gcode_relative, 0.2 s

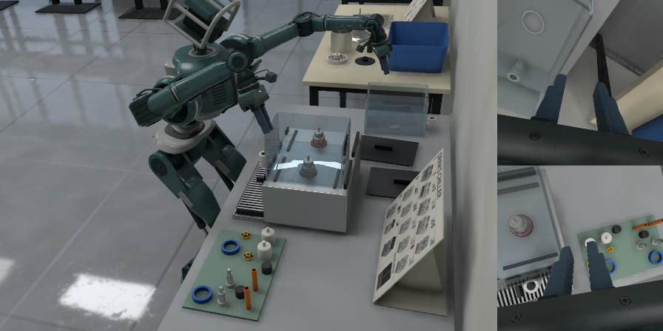R 487 -343 375, 47 -12 -87, 18 -96 23, 18. L 553 541 210, 22 14 -97, -54 84 0, 34. Base. Camera 1187 -1541 1158, -45 70 -55, 86 50 -7

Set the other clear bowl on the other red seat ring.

T1 G91 G1 X-2.4 Y-1.8 Z0.7 A-0.6 B-0.9 C0.0 S17.9
T2 G91 G1 X0.9 Y2.5 Z-0.2 A-0.1 B-0.3 C0.1 S34.0
